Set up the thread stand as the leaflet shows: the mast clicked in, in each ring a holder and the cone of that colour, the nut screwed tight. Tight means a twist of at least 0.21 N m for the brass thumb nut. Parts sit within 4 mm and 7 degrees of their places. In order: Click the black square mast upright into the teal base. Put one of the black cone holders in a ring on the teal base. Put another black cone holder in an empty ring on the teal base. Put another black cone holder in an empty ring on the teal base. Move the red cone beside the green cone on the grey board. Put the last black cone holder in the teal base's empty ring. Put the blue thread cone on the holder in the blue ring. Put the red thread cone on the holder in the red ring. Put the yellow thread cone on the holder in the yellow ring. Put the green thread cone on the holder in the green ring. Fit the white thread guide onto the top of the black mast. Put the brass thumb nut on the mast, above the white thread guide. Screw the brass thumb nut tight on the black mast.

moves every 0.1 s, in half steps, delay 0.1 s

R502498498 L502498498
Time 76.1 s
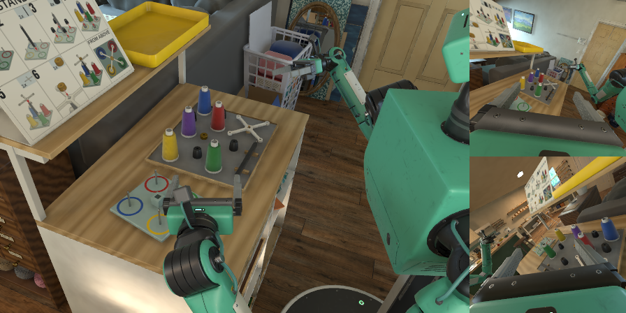C540 R552654548411509455463541583110e649700511 L495632387503509600599489498110e547696302

L501498496
L497496493502496498500
L489492487503490495500e505498487
L480488481504482493500e506494475
L472482471507476489500e510494465
L466476460511472488500e516494458
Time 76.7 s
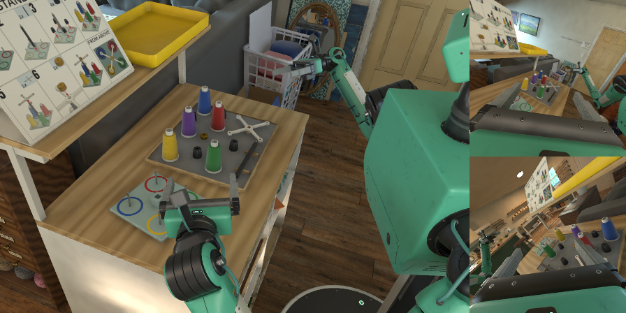C540 R552654548411509455463541583110e649700511 L492630385496507600599486505110e548695299

L463472445517468487500e524492448
L464466424523464489500e538496439
L474464398530466496500e558504433
L494472380529472507500e576512437
L509484377524476514500e586520448
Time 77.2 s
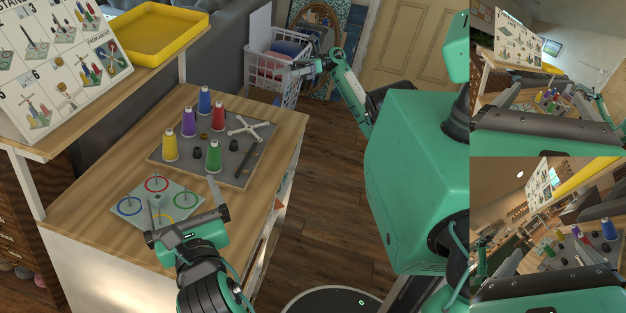C540 R552654548411509455463541583110e649700511 L483622367466491594591473530110e557694283

L521488378521478517500e590520455
L530488378518478520500e594516458
L536488379514476522500e595510460
L539488384510476521500e595502462
L542492395508476518500e596496464
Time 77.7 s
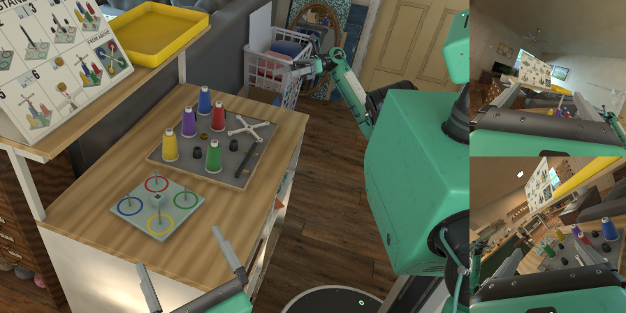C540 R552653548411509455463541583110e649700511 L488619333450468580586480546110e582698270

L544504416503480513500e593492468
L540524439501486506500e591488471
L535546471498494498500e584482472
L528564496498500489500e578474472
L526572510499504485500e570468473
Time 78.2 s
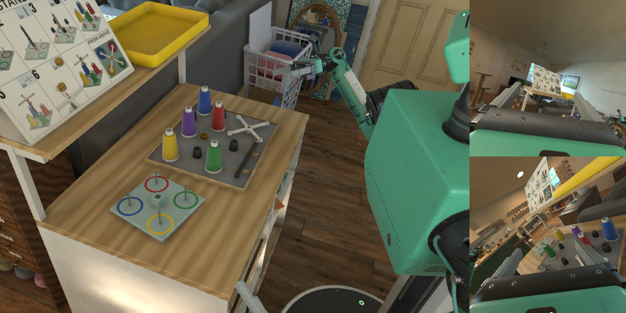C540 R552653548411509455463541583110e648700511 L498623313440462571579485559110e608695260

L528574514500506484500e563466475
L526570514500506482500e555464475
L524560512500506484500e547462476
L524556512500504484500e539464480
L522548511499504485500e535468483
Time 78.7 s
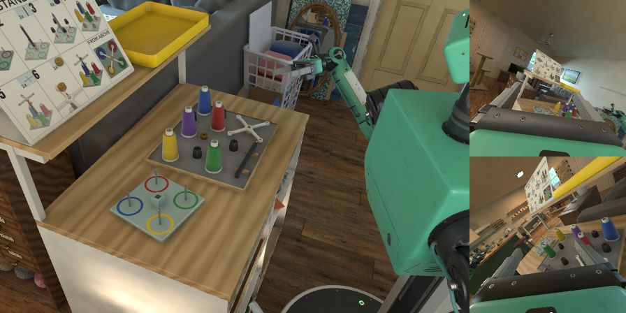C540 R552653548411509455463541583110e648700511 L505643317438472574579473556110e624686253

L521540509501502488500e526470485
L517534506500502490500e522474486
L513526505500502492500e515480489
L509516504499502494500e508486494
L506508501e505492497
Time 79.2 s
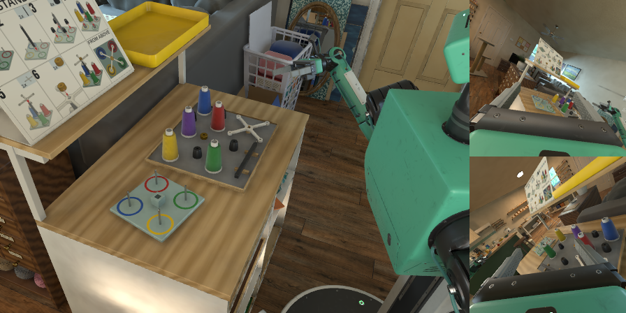C540 R552653548411509455463541583110e648700511 L509653319437479575576465554110e632678249

Le502496498
hold
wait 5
B500500499
B502502490
B505505474
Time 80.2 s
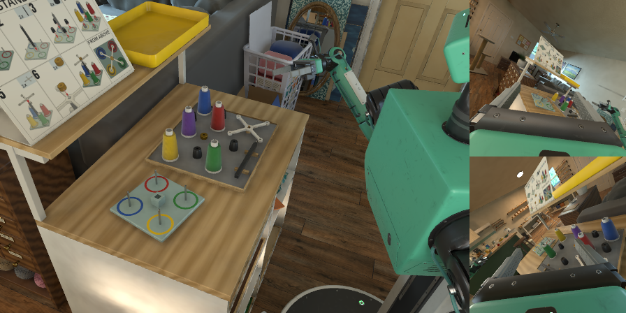C540 R552653548411509455463541583110e649700511 L510655319437480575576464554110e632677249

R500498498 B508507457
B510509446
B512511438
B513511434
B512510437
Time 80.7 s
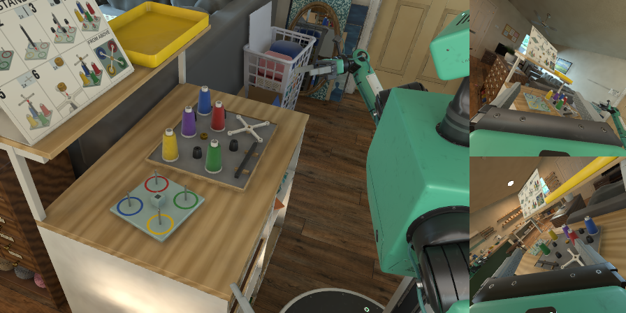C540 R574653554405509471477541588110e663700502 L494654336451480585584464540110e603677246

L502498500 B511509444
B509507456
B506505471
B502502488
hold
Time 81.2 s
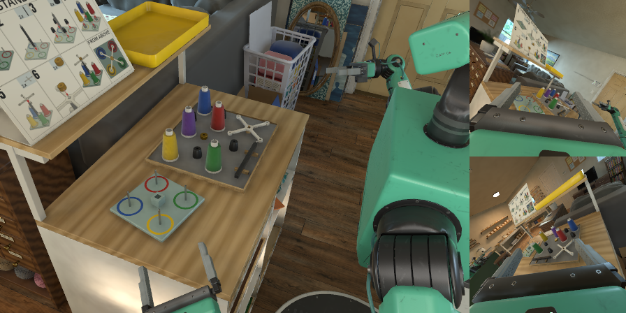C540 R599653557401509489494541591110e677700489 L480655358467480592590464524110e571677250

hold
hold
hold
hold
hold
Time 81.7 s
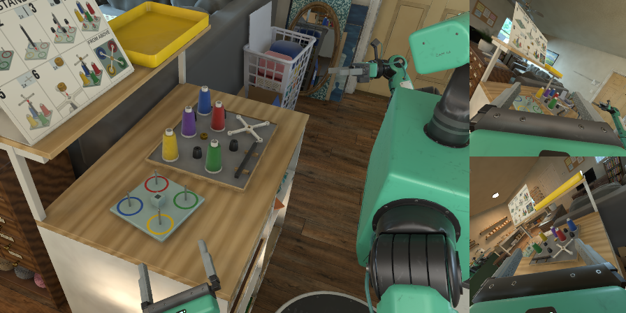C540 R600653557401509490494541591110e678700489 L480654359468480593590464524110e570677250

hold
hold
R494500499500498500500
R482500496502496500500
R469502493502492500500
R456502488502490500500
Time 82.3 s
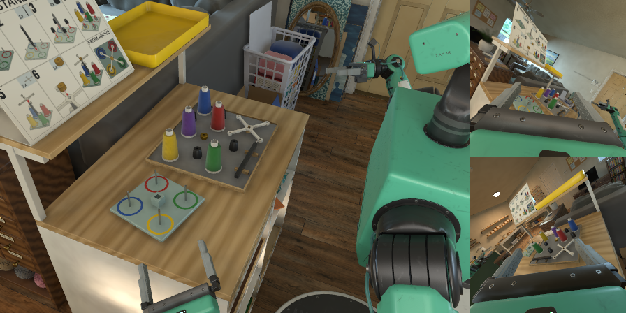C540 R597654557401509487492541591110e677700490 L480654358468480592590464524110e570677250

R442502485504488501500e472506522
R431502478504484501500e465508529
R422502474506480501500e461504534
R413502468508478502500e459500538
R406500460508476502500e456498541
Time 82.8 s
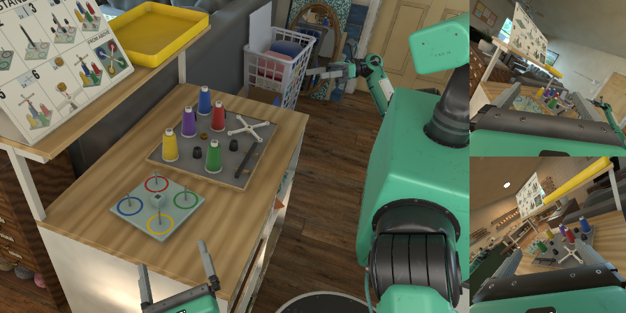C540 R578655552404509473478537590110e669701497 L480654358468480592590464524110e570677250

R404498452510476500500e453496545
R400496443513474499500e448492548
R400496436515472499500e446488549
R399496428516470500500e443482553
R407498424517470498500e445478551
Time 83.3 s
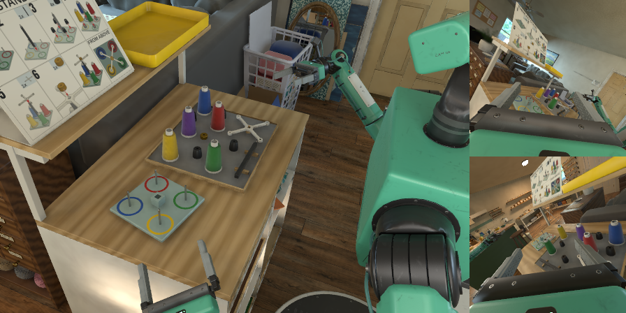C540 R550655537414514451455527585110e655699510 L480655358468480592590464524110e570677250

R412502417519470496500
R422506417521470497500
R429510414524472495500e447464552
R439514416526472496500e452458551
R448520421526472496500e455454547
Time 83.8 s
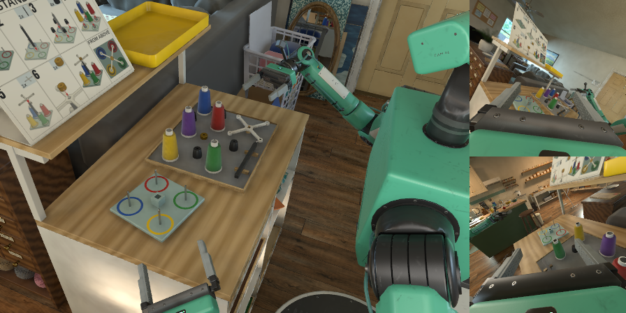C540 R527657515432529433434513574110e640692524 L480655358468480592590464524110e570677250

R459526427526474494500e459450544
R469532436526476492500e464450541
R480538444526478492500e469450538
R488542452526480492500e474448535
R496544462524482493500e480446532
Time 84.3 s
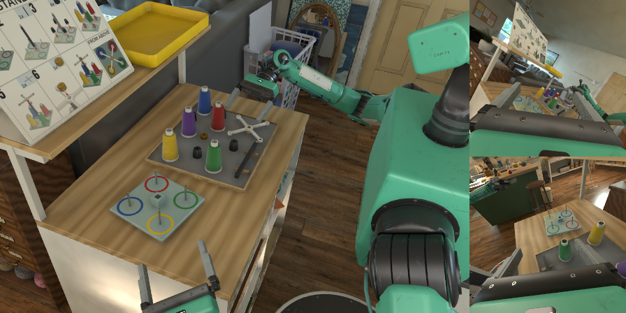C540 R518666497451551429418503558110e629678536 L480655358468480592590464524110e570677250

R502546472524482493500e483448529
R508546483523484491500e486454524
R512546490521488490500e491456521
R515544497518490492500e496456520
R518542502518490492500e496458518
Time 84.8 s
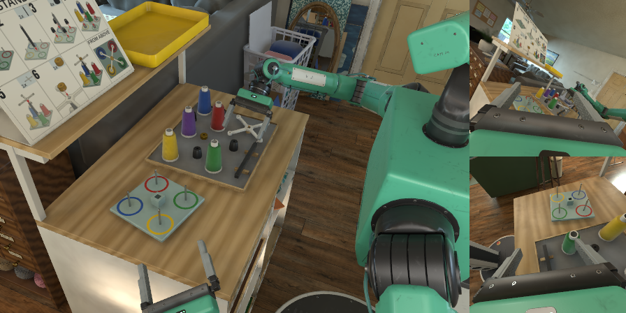C540 R518679491466569435411499545110e626665543 L480655358468480592590464524110e570677250

R519538506516492491500e497462514
R519534508514492493500e500470510
R518530510513494495500e502472509
R518524510512496494500e502474509
R517518508507496495500e503480507
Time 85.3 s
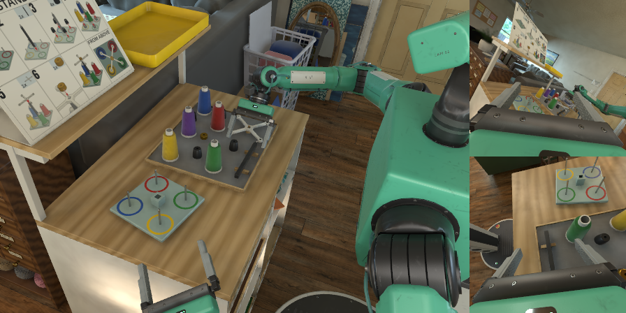C540 R523689494476579444408499539110e626655547 L480655358468480592590464524110e570677250

R513514507505498497500e502490502
R509510506505498497500e500494502
R505506503
R502500500
hold
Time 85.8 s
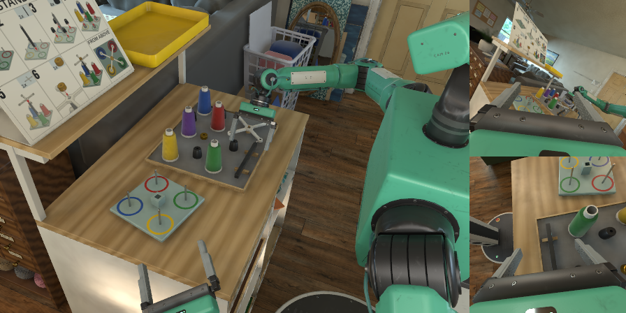C540 R525692495479582447407500537110e626651548 L480655358468480592590464524110e570677250

hold
hold
R502498498
R504498499
R504496499
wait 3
R502512500502500500500
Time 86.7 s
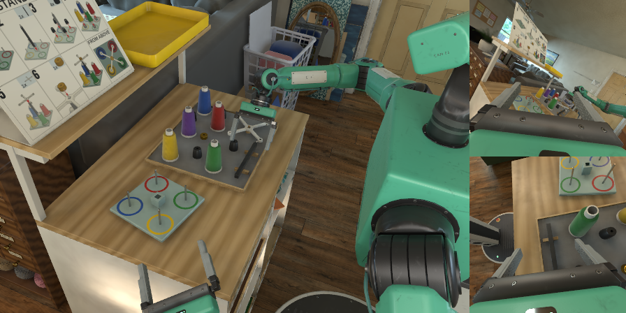C540 R526692495479582447407500537110e627651548 L480655358468480592590464524110e570677250

R502526500504500499460
R502536500507500497460
R502540500511500496460
R504532501511500496460
R504520501507500497477
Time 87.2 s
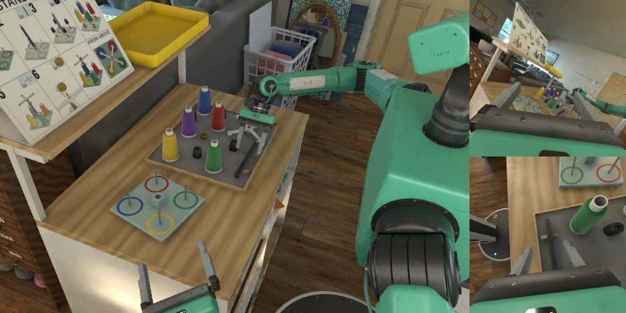C540 R526700495481585451407500537055e625653547 L480655358468480592590464524110e570677250

R502510500
hold
hold
hold
R498512500
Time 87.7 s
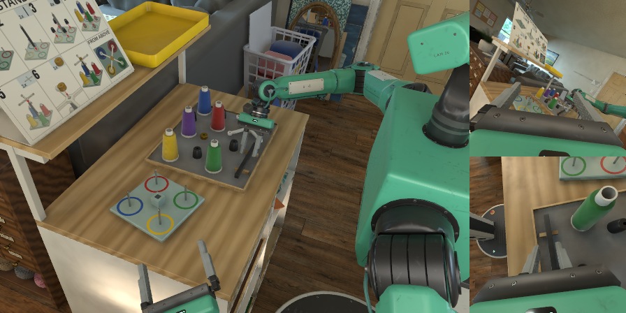C540 R526703496482587453407500537032e625654547 L480655358468480592590464524110e570677250

R495526503502500500500
R495540503
R496544501
R498536502
R500524500
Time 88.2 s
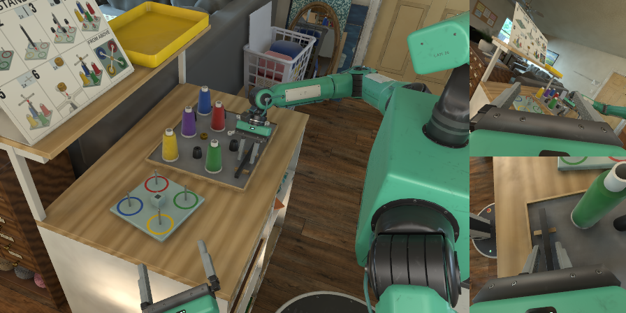C540 R524712496482587454407500537032e624657546 L480655358468480592590464524110e570677250

R502510500
hold
hold
R502500498500500500468
hold
hold
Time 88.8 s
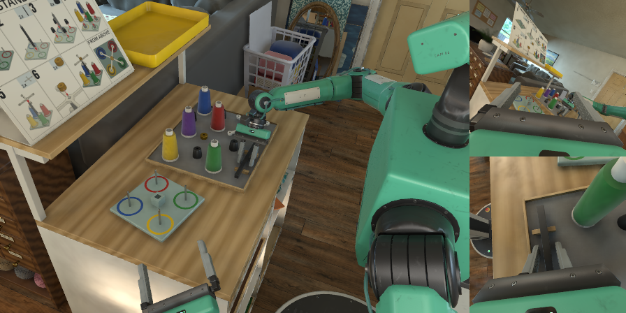C540 R524714496481587454407500537027e624659546 L480655358468480592590464524110e570677250

R502500500
hold
hold
R500484500
R499468496499504496500
R489448483491518484500
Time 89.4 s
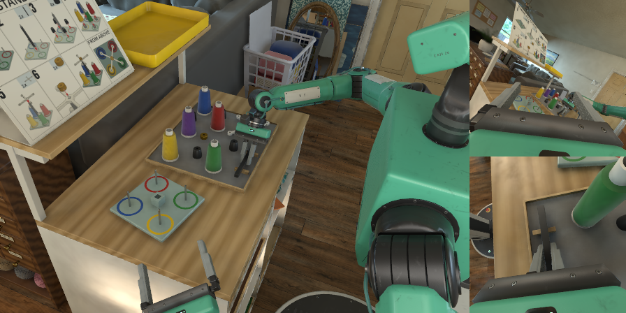C540 R524712496482587454407500537013e623658546 L480655358468480592590464524110e570677250

R480438469484534470500
R472440461482544461500
R468450458481546459500
R467456458479548458500
R467458458477548458500
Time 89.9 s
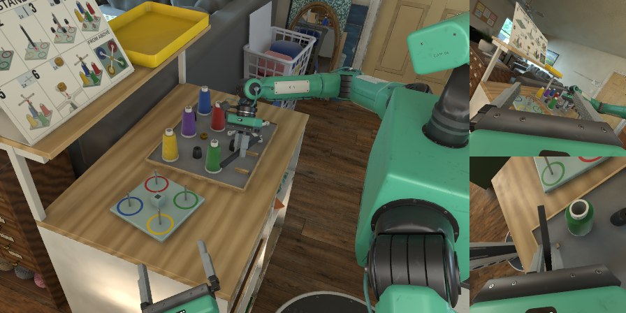C540 R517698487491583445431534564013e612659545 L480655358468480592590464524110e570677250

R467462458479548458500
R462464459479548458500
R460468460479548458500
R458470460479548458500e456502486
R456470459479548458500
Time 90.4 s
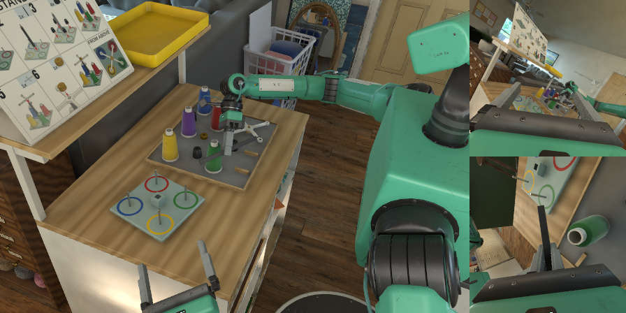C540 R506689476494573432485567573013e598662541 L480655358468480592590464524110e570677250

R453472461479550458500
R453476463479550456500
R451478462479548458500
R449478462477548458500
R449480464479550458500
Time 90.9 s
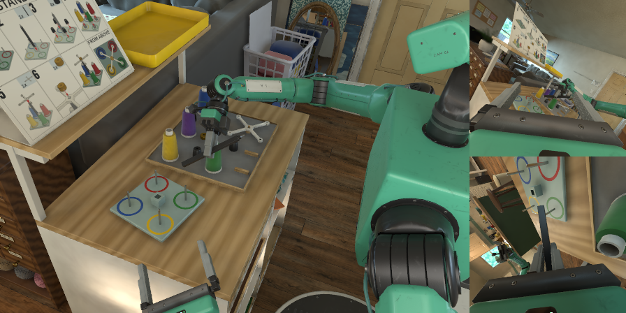C540 R493682465487561422544574551013e588663537 L480655358468480592590464524110e570677250

R446482465479550458500
R446484465479548458500
R444488465477548456500
R444488467479548458500
R446490467479548458500
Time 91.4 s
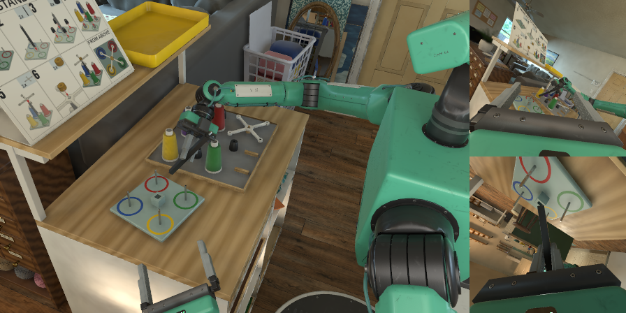C540 R477678455473552419585553506013e579663532 L480655358468480592590464524110e570677250

R446494467479550458500
R444496467479550458500
R445500469481548459500
R453506473481542465500
R464512479486532472500
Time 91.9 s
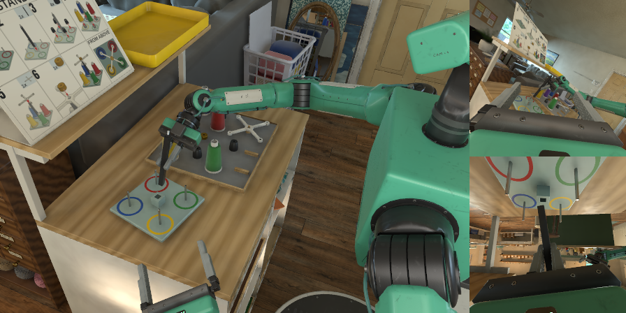C540 R461678446457550425590514458013e569660528 L480655358468480592590464524110e571677250

R478514489492520482500
R491512496496510491500
R500508500
hold
hold
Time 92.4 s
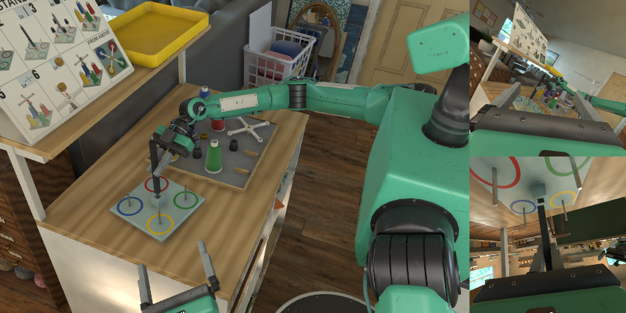C540 R456682444453551428584500446013e565660525 L480655358468480592590464524110e571677250

hold
hold
hold
R503498503
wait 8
R499504496500502500500
R495512493500502498500
R497518493
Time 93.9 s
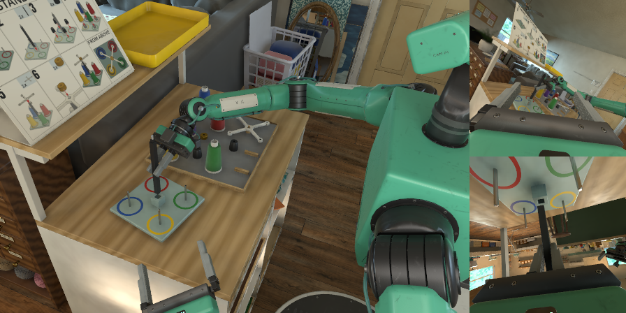C540 R456682444453551428584500446013e565660525 L480655358468480592590464524110e571677250

R499518496500500498500
R502516500
R502514500
hold
hold
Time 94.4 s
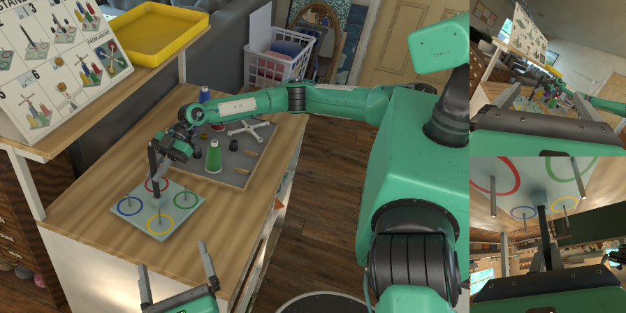C540 R455686443454552428584499445013e564662523 L480654358468480592590464524110e571677250

hold
R502496500
R502498500
R502508500
R502520500
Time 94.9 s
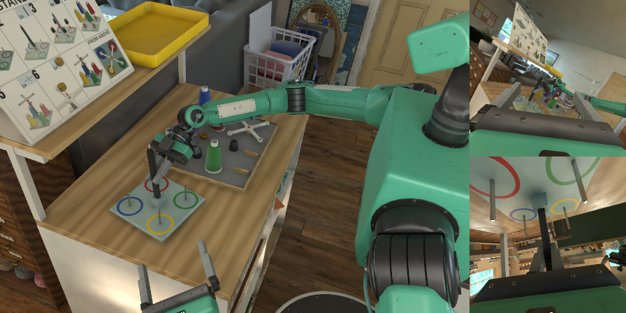C540 R455688443454552428584499445013e564662523 L480655358468480592590464524110e571677250

R502530500
R504538501
R502544500
R500538500
R498528498
